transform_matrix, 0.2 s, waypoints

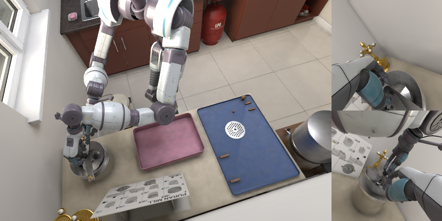R 675 11 160, 40 13 -91, 87 26 42, 0, tips 45 96 117, 40 136 149, 8 50 80. L 802 79 210, 0 -1 -100, -91 -41 0, 34, tips 21 -31 153, 30 -85 155, 6 -86 155. Base. Camera 752 675 1113, -37 -35 -86, -56 83 -9
right matrix: -0.294 0.867 0.402 0.675 0.956 0.264 0.130 0.011 0.007 0.422 -0.906 0.160; gripper: 0.000; thumb: 0.045 0.096 0.117; index: 0.040 0.136 0.149; middle: 0.008 0.050 0.080
left matrix: 0.407 -0.913 0.003 0.802 -0.913 -0.407 -0.011 0.079 0.011 0.002 -1.000 0.210; gripper: 0.034; thumb: 0.021 -0.031 0.153; index: 0.030 -0.085 0.155; middle: 0.006 -0.086 0.155
base: 0.000 0.000 0.000

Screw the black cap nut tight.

right matrix: -0.295 0.867 0.402 0.675 0.956 0.264 0.130 0.011 0.007 0.422 -0.906 0.160
left matrix: 0.516 -0.857 0.007 0.803 -0.857 -0.516 0.007 0.079 -0.003 -0.009 -1.000 0.212; thumb: 0.021 -0.030 0.153
